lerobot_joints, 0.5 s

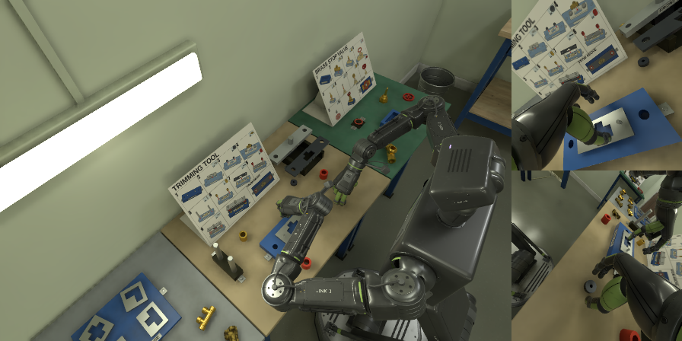R joints 81 66 -100 129 91 -45 -25, 321 -144 41, -1 -1 -100, 13 99 -1, 46, tips 15 16 124, 24 77 126, 6 78 125, -10 40 66, -21 39 60. L joints 69 30 -78 120 37 -95 80, 449 54 76, 1 -1 -100, -100 3 -1, 73, tips 15 -3 125, 24 -91 126, 6 -90 125, -10 -41 64, -22 -40 58. Torso joints 446. Base. Camera 167 585 1143, 39 -47 -79, -81 -58 -6
{"right_j1.pos": 81.3, "right_j2.pos": 65.7, "right_j3.pos": -99.5, "right_j4.pos": 129.4, "right_j5.pos": 91.2, "right_j6.pos": -44.8, "right_j7.pos": -24.7, "right_grip.pos": 48, "right_thumb_x.pos": 15.1, "right_thumb_y.pos": 16.2, "right_thumb_z.pos": 124.5, "right_index_x.pos": 23.9, "right_index_y.pos": 77.2, "right_index_z.pos": 125.5, "right_middle_x.pos": 6.0, "right_middle_y.pos": 77.7, "right_middle_z.pos": 125.5, "right_ring_x.pos": -10.0, "right_ring_y.pos": 39.8, "right_ring_z.pos": 65.6, "right_little_x.pos": -21.1, "right_little_y.pos": 38.7, "right_little_z.pos": 59.8, "left_j1.pos": 68.6, "left_j2.pos": 30.1, "left_j3.pos": -77.6, "left_j4.pos": 120.2, "left_j5.pos": 37.1, "left_j6.pos": -94.6, "left_j7.pos": 80.3, "left_grip.pos": 76, "left_thumb_x.pos": 14.9, "left_thumb_y.pos": -2.8, "left_thumb_z.pos": 124.6, "left_index_x.pos": 23.5, "left_index_y.pos": -90.8, "left_index_z.pos": 125.8, "left_middle_x.pos": 6.5, "left_middle_y.pos": -90.2, "left_middle_z.pos": 125.5, "left_ring_x.pos": -9.8, "left_ring_y.pos": -41.1, "left_ring_z.pos": 64.2, "left_little_x.pos": -21.6, "left_little_y.pos": -39.5, "left_little_z.pos": 58.5, "t1.pos": 445.8, "forward.pos": 0.0, "left.pos": 0.0, "turn_left.pos": 0.0}

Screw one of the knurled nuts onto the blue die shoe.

{"right_j1.pos": 81.5, "right_j2.pos": 65.8, "right_j3.pos": -99.4, "right_j4.pos": 129.6, "right_j5.pos": 91.2, "right_j6.pos": -44.9, "right_j7.pos": -24.5, "right_grip.pos": 48, "right_thumb_x.pos": 15.1, "right_thumb_y.pos": 16.4, "right_thumb_z.pos": 124.5, "right_index_x.pos": 23.9, "right_index_y.pos": 77.3, "right_index_z.pos": 125.6, "right_middle_x.pos": 6.0, "right_middle_y.pos": 77.5, "right_middle_z.pos": 125.4, "right_ring_x.pos": -10.3, "right_ring_y.pos": 40.2, "right_ring_z.pos": 66.1, "right_little_x.pos": -21.5, "right_little_y.pos": 38.4, "right_little_z.pos": 60.5, "left_j1.pos": 72.3, "left_j2.pos": 2.5, "left_j3.pos": -79.6, "left_j4.pos": 87.4, "left_j5.pos": 33.5, "left_j6.pos": -100.5, "left_j7.pos": 90.4, "left_grip.pos": 76, "left_thumb_x.pos": 15.0, "left_thumb_y.pos": -2.4, "left_thumb_z.pos": 124.6, "left_index_x.pos": 23.5, "left_index_y.pos": -90.9, "left_index_z.pos": 125.7, "left_middle_x.pos": 6.5, "left_middle_y.pos": -90.5, "left_middle_z.pos": 125.4, "left_ring_x.pos": -9.8, "left_ring_y.pos": -40.1, "left_ring_z.pos": 65.7, "left_little_x.pos": -21.3, "left_little_y.pos": -39.6, "left_little_z.pos": 58.7, "t1.pos": 444.8, "forward.pos": 0.0, "left.pos": 0.0, "turn_left.pos": 0.0}
